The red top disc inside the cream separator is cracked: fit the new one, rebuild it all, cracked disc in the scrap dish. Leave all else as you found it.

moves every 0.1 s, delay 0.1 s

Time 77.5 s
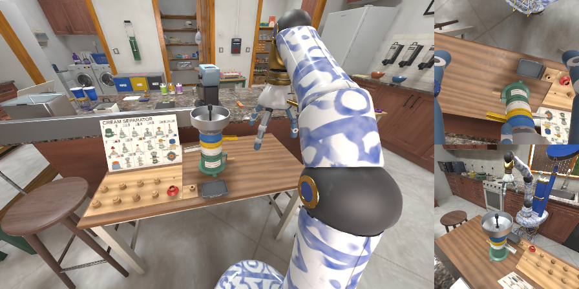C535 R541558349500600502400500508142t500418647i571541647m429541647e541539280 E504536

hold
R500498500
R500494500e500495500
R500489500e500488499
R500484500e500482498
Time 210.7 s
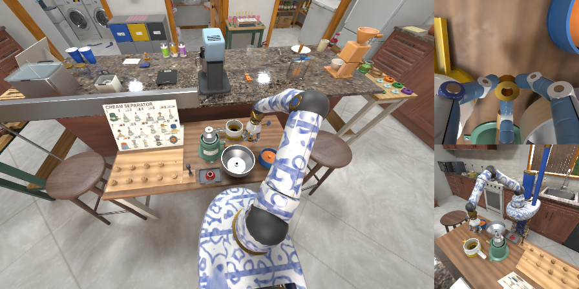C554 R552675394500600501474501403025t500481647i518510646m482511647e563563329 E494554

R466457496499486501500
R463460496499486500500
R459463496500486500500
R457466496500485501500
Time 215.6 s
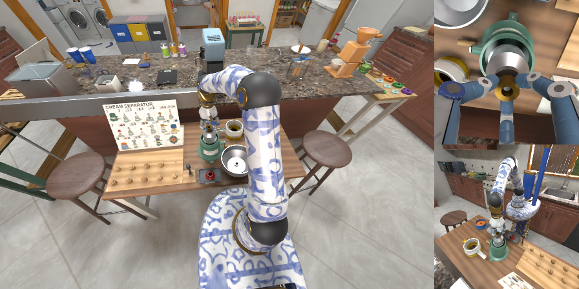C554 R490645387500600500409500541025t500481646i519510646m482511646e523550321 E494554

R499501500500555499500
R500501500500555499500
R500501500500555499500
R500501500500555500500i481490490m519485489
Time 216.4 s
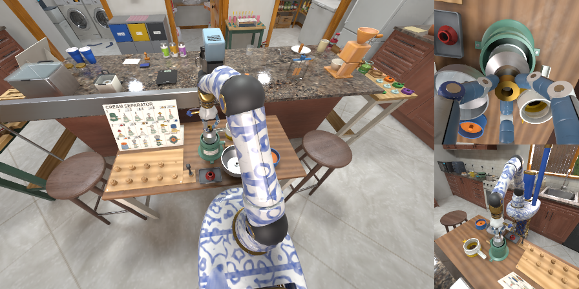C554 R490645387500600500547500588025t500481647i518510646m482511646e513549317 E494554

R501501500501555499500
R501501500500555499500
R501501499500555499500
R501501499500555499500
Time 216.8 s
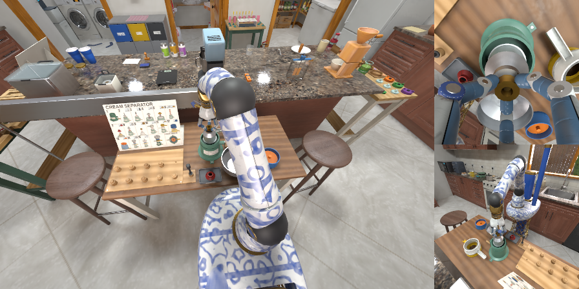C554 R490645387500600500597500526025t500480647i519510646m482510646e508550315 E494554

R501501499500555499500
R502501499500555499500
R501501499500555499500
R501501499500555499500
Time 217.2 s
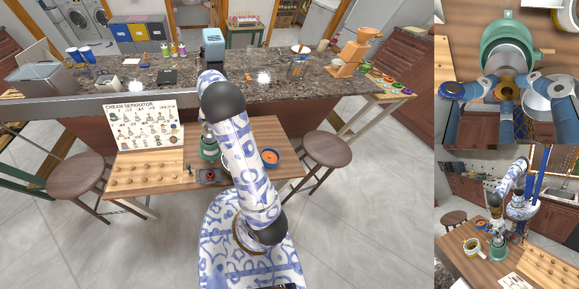C554 R490645387500600500585500447025t500480647i519509646m482510646e503551313 E494554

R501501498500555499500t500518491i480491490m518486489
R501501498500551499500
R501501498500532499500
R501501498500512499500
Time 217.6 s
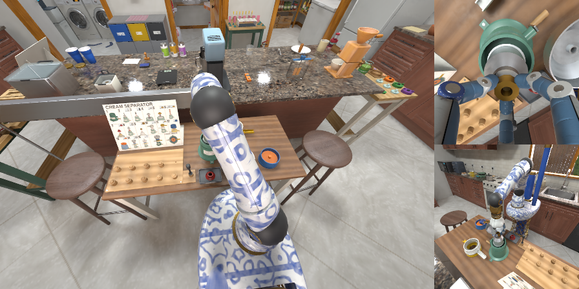C554 R490645387500600500532500405025t500480647i518510646m482510646e498553312 E494554

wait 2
R501500499t500514494i486493493m514490492
Rt500505498i495498498m505496498
R501500498499497500500t500499500i501500500m499500500
R501500498500490500500t500499500i501501500m499500500
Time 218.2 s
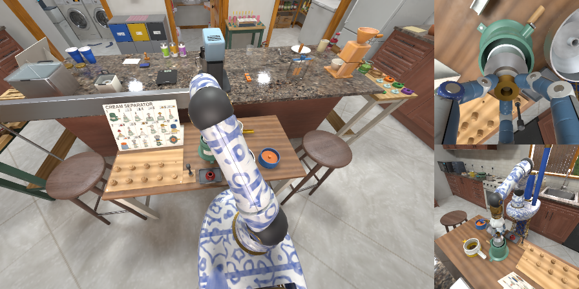C554 R490645387500600500530500405026t500479647i519510646m481510647e498553312 E494554

R501500499500471500500t500499500i501501500m499501500
R500500499499452500500t500499500i502501500m499502500
R500500499499443500500t500495499i505503500m496504500
R500500499499442501500t500493499i506504500m495504500
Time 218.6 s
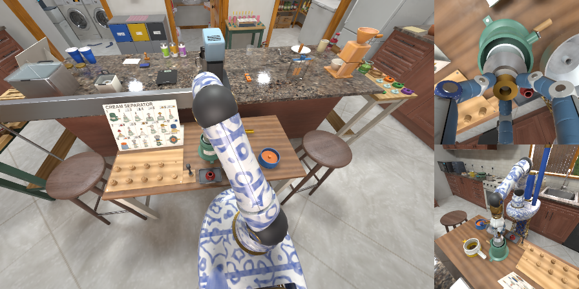C554 R490645386500600500573500431031t500476647i520511646m479511647e502551313 E494554

R500500500500442501500t500494499i504503500
R500500501500441501500t500498500
R500500500500441501500
R501499500499442500500
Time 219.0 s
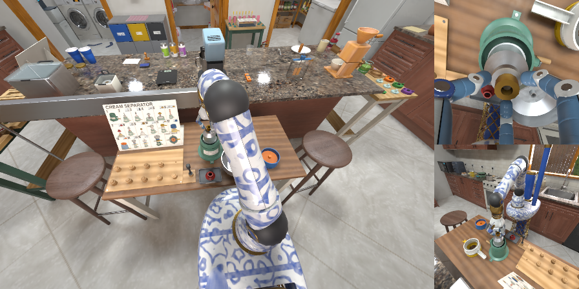C554 R490645387500600500600500500043t500470646i525514646m475514647e506550314 E494554

R501499500499442500500
R500500500500442501500
R500500500500442501500
R500500499499442501500
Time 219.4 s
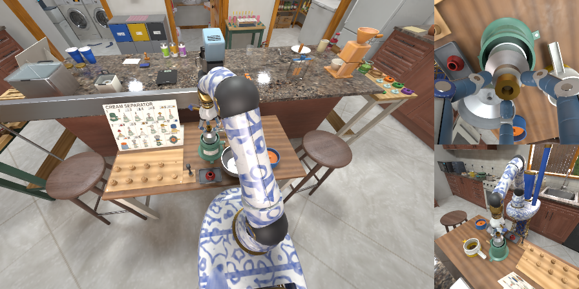C554 R490645387500600501556500583042t500470647i525514646m474514647e513549316 E494554

R500500500499442501500
R500500500500442501500
R500499500500441501500
R500500500500442500500
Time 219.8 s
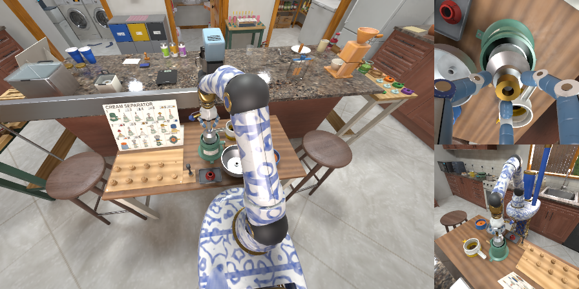C554 R490645386500600500473499596042t500470647i525514646m474514647e518549318 E494554

R500500500500442500500
R500500500499442500500
R501500500499442500500
R501500500500442501500
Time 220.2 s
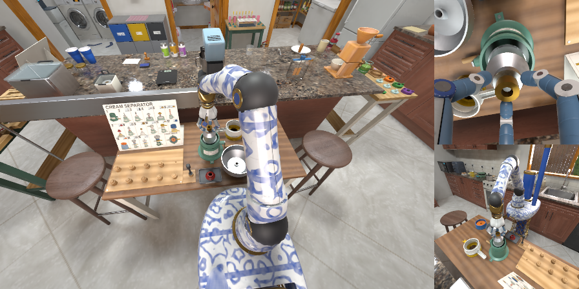C554 R490645386500600500409500541042t500470647i525514646m474514647e523550321 E494554

R500499500500442501500
R500499499500442501500
R500500500500442501500
R500500500500442500500
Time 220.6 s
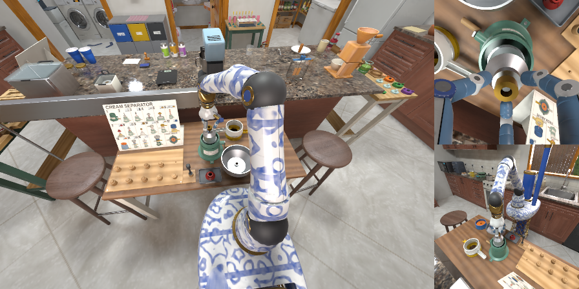C554 R490645386500600500410500457042t500470647i525514646m474514647e529551323 E494554

R500500500500441500500
R500500500500442501500
R500500500500442501500
R500499500500442501500
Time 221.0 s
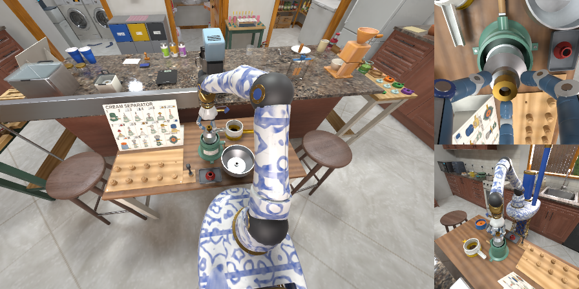C554 R490645386500600500474500403042t500470647i525514646m474514647e535553326 E494554

R500500499500442501500
R500501500500446501500
R500501500500466500500
R500500500500487500500
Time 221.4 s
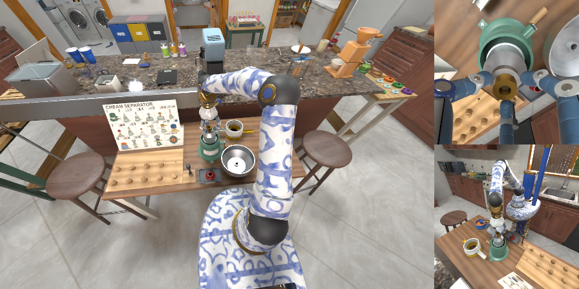C554 R490645386500600500551500414042t500470647i525514646m474514647e539556328 E494554

hold
hold
Rt500503500i498499500m503498500
Rt500508500i493496500m508496500
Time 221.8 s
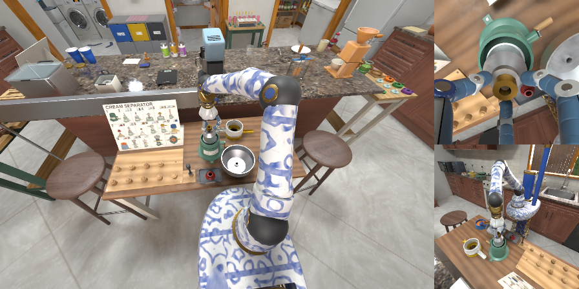C554 R490645386500600500556500417042t500471647i525514646m475514647e540556328 E494554

Rt500512500i490494500m511494500
Rt500504500i497499500m503499499
Rt500504498i496498498m505497497
Rt500509494i489494493m512493492
Rt500516492i482489489m518489489
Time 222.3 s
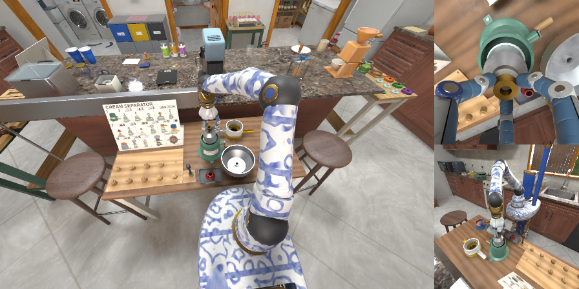C554 R490645386500600500556500417029t500476647i519511646m481511646e540556328 E494554

Rt500515493i484490491
R500499500500504500500m516490491
R500499500500523500500m515490492
R500499500500543500500
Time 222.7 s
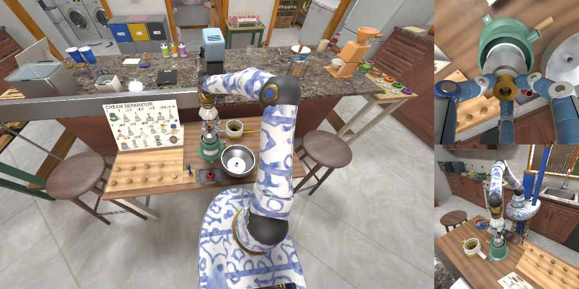C554 R490646386500600500550500413026t500477646i518510645m483511645e539555328 E494554

R500499499500553499500
R501499500500555499500
R501499500500555499500
R501499500500555499500m514488492
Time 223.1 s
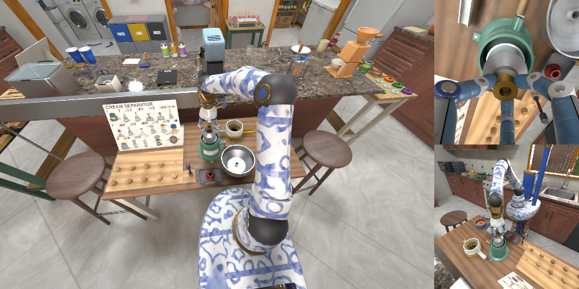C554 R490646386500600500475500403026t500477646i517510645m483511645e533552325 E494554

R501499500500555499500
R501500499500555499500
R502500499500555499500
R502499499500555499500
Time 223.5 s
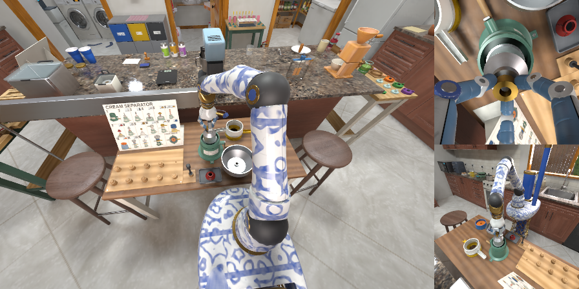C554 R490646386500600500412500452026t500477646i517510645m482511645e528551322 E494554

R502500499499555500500
R502500499499555500500i487490492m515487491
R502500499500555499500
R502500499500555499500
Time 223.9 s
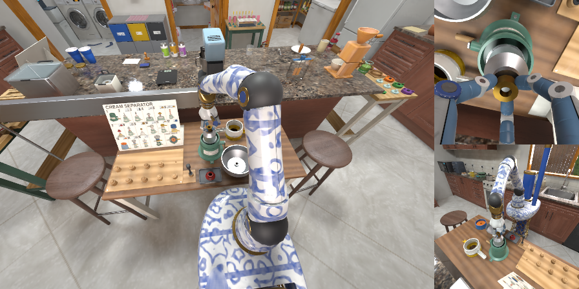C554 R490646387499600500405499531026t500478646i517511645m482511645e523550320 E494554

R502500498499556499500
R502500498499556499500
R501500498500555499500
R501500498500555499500i485489491m514486491
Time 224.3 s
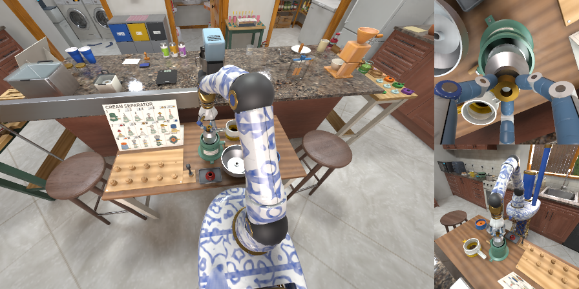C554 R490646387500600500449500586026t500478646i518511645m483511645e519549319 E494554

R501500498500555500500
R501500498500555500500
R501500498500555499500
R500500498499555499500
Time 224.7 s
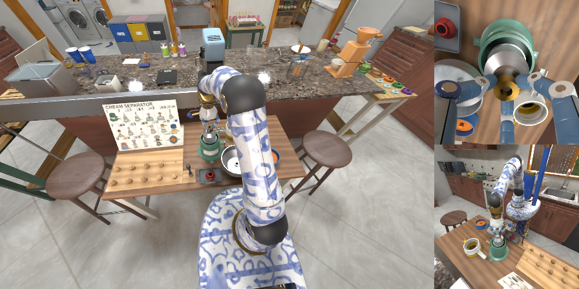C554 R490646387499600501529500596026t500478646i518510645m483511645e514549317 E494554

R500500498500555500500
R500500498500555500500
R500500498500555499500
R500500498500555499500
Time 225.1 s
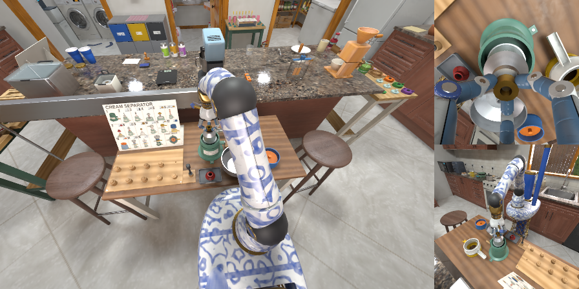C554 R490646387499600500594501535026t500478646i519510645m483511645e508550315 E494554

R500500499500555499500i484491492m512486492
R499500499500554499500
R499500499500554499500
R500500499501555499500
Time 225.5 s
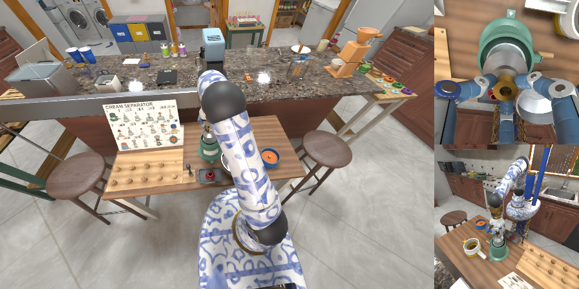C554 R490646387500600500590500456026t500477646i518510645m483510645e502551313 E494554

R500500500501555499500
R500500500500552500500
R500499500500533500500
hold
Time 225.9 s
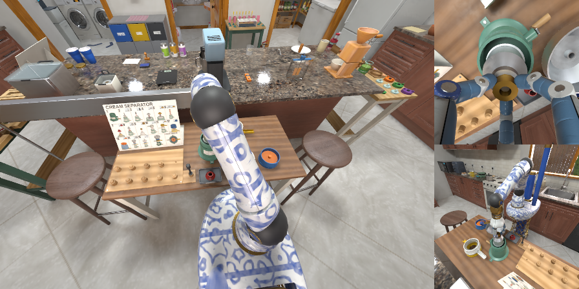C554 R490646386499600500534500406026t500477646i518510645m482510645e498553312 E494554

hold
hold
Rt500508497i492495496m507493496
R500498500t500499500i500499500m501500500
R500498500500497500500i501500500m499500500
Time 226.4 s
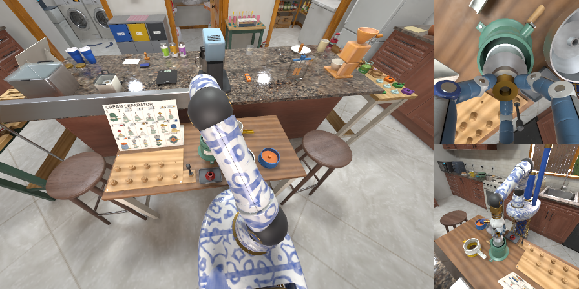C554 R490646386500600500531500405027t500476646i518510645m482510646e497553312 E494554

R500499500500491500500t500499500i501501500m499500500
R500499500500472500500t500499500i501501500m498500500
R500499500500453500500t500498500i502501500m498501500
R501500500499444501500t500497500i503501500m497502500
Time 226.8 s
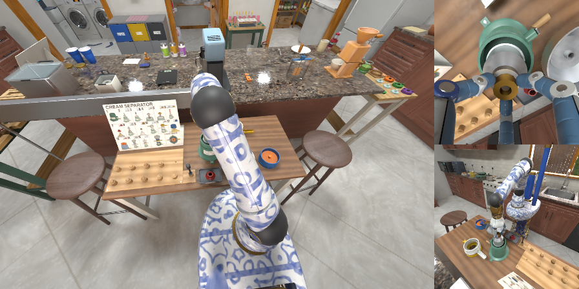C554 R490645386500600500565500424032t500474646i520511646m480511646e500552312 E494554

R501500500499442501500t500498500
R500500500500441501500t500498500i503502500m497502500
R500499499500442501500i503502500m497502500
R500500500500442500500
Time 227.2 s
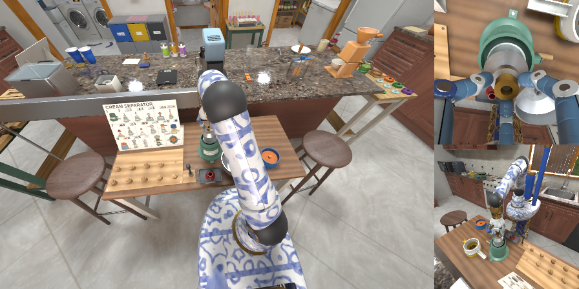C554 R490645386500600500600500500038t500472646i523513646m477513646e506550314 E494554

R500500500500442500500i502502501m498502501
R500500500499442501500i501501501
R501499500499442501500t500499500
R501500500500442501500
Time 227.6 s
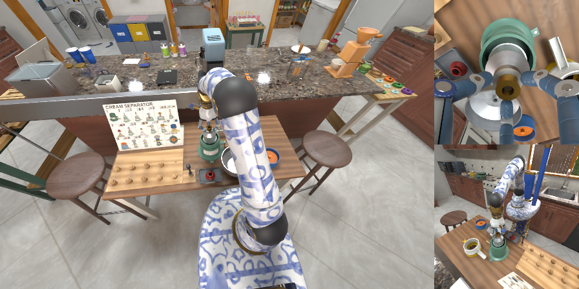C554 R490645386500600500565500576042t500471646i525515647m475515647e512549316 E494554

R500500500500441501500
R500500500499442500500
R500500500499442500500
R500500500500442501500
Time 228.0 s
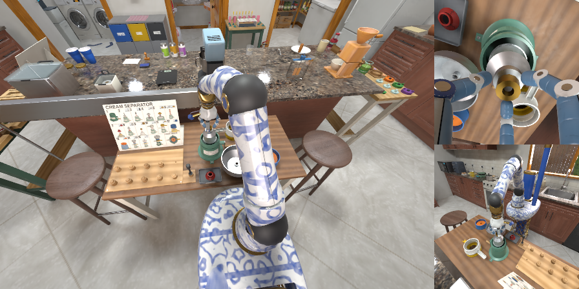C554 R490646386500600500483500599043t500470646i525515647m475515647e517549318 E494554

R500499500500442501500
R500499500500442501500
R500500500500441500500
R501500500500441500500
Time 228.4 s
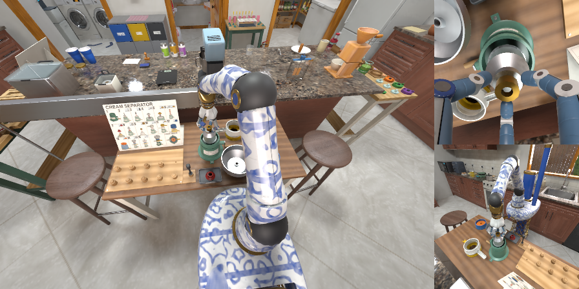C554 R490645386500600500414500550043t500470646i525515647m475515647e522549320 E494554

R501500500499442500500
R500500500499442501500
R500500500500442501500
R500499499500442501500
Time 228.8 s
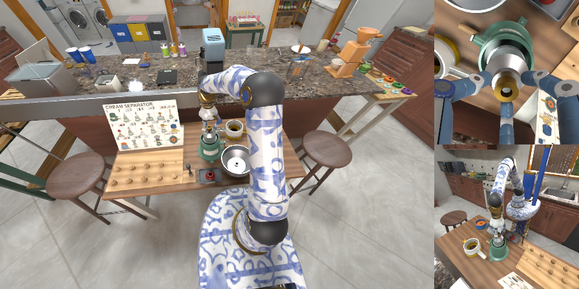C554 R490646386500600500406500467043t500470646i525515647m475515647e528551323 E494554

R500499499500442501500
R500500500500442501500
R500500500500442500500
R500500500501442500500
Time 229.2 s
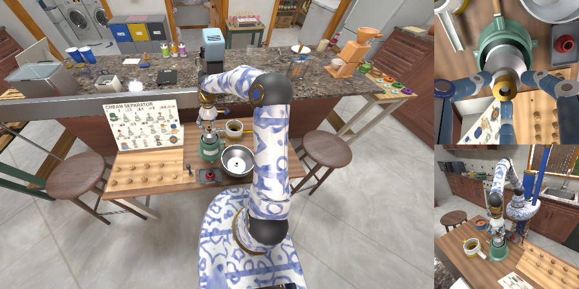C554 R490646386500600500464500407043t500470646i525515647m475515647e533553325 E494554

R500500500500442501500
R500500500500442501500
R500501500500446501500
R500501500500466501500
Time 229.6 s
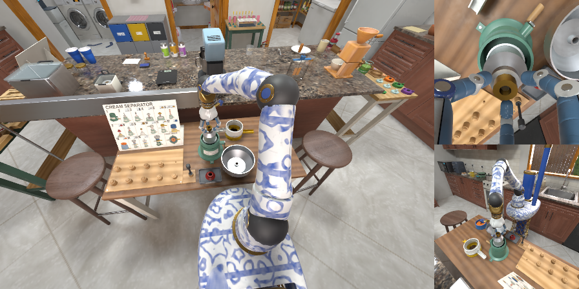C554 R490646386500600500546500411043t500470646i525515647m475515647e539555328 E494554

R501500500500487500500
R500500500500498500500
hold
hold
hold
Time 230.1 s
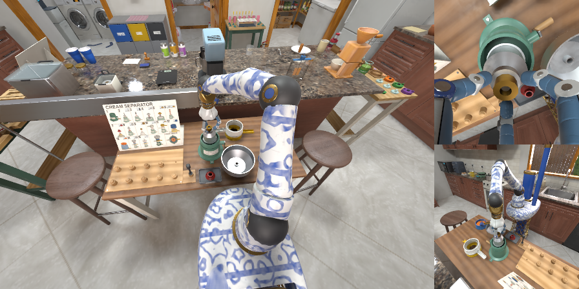C554 R490646387500600500556500417043t500470646i525515647m475515647e539556328 E494554

Rt500505500i495497500m505497500
Rt500511500i490494500m510494500
Rt500511500i489494500m511494500
Rt500501500i497498499m503498499
Rt500505497i493496496m507496496
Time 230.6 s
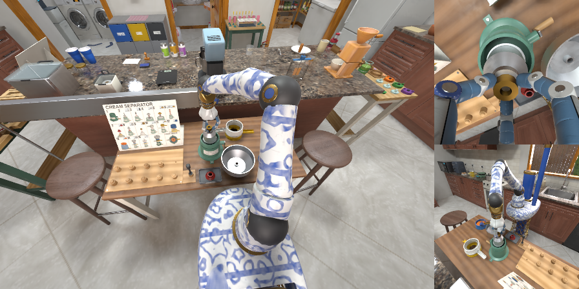C554 R490646387500600500556500417028t500477647i519511647m481511647e539556328 E494554

Rt500511494i486491491m514492491
Rt500515493i481489489m518489489
Rm517490490
R500499499500512500500i483490490
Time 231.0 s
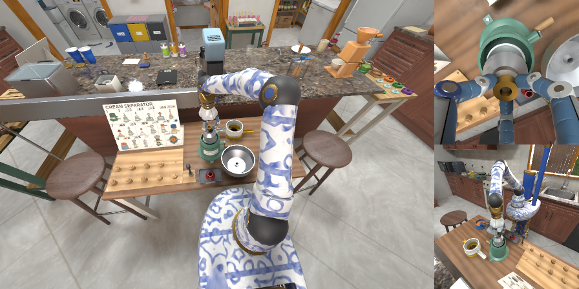C554 R490646386500600500556500417025t500478646i518510646m483510646e539556328 E494554

R500499499500534500500t500509496i489494494m510494495
R500499499500550499500
R501499500500555499500t500511495i487493493m512492493
R501499500500555499500t500513494i485492492m514491492
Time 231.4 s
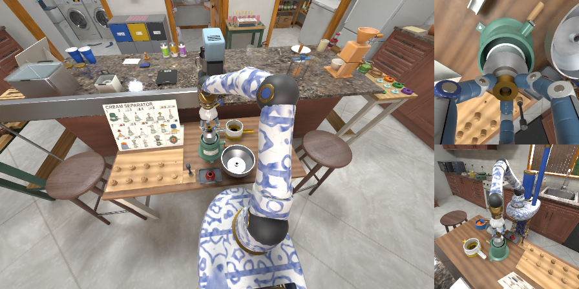C554 R490646386500600500506500400026t500477646i518510646m483510646e535553326 E494554

R501499500500555500500t500514494i483490491m516490491
R501499499500555500500
R501499499500555499500t500514494
R501499499499555499500i484490491
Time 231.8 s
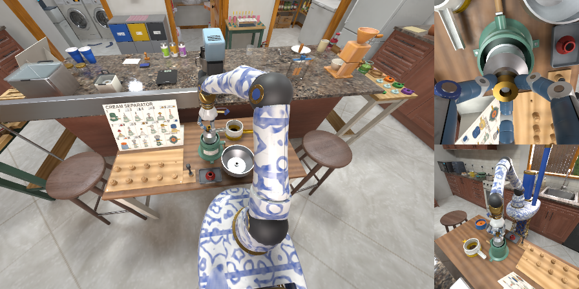C554 R490646386499600501431500428025t500478646i517510645m482510646e530551323 E494554

R501499499499555499500
R501499499500555499500
R501499499500555499500
R502499499500555499500
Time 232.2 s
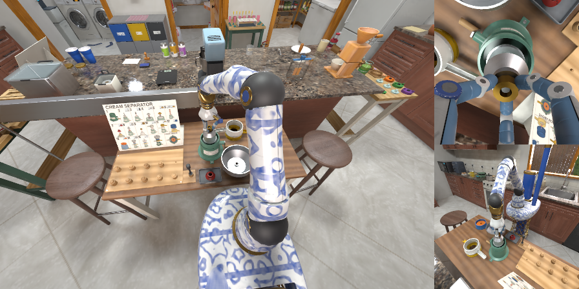C554 R490646387500600500400500501025t500478645i517510646m482510646e524550321 E494554

R502499499500555499500
R501499498500555499500
R501499498500555500500
R501499498500555500500t500512494i484488490m517488490
